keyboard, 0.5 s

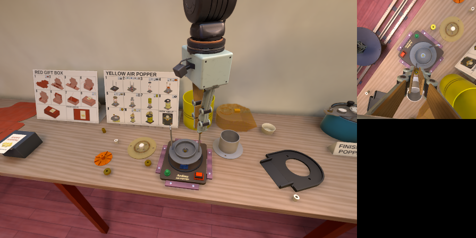R 62 350 412, 0 100 0, -37 0 93, 13. Base. Camera 545, -2 62 78, 100 3 0

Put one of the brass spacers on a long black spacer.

> f41 x13
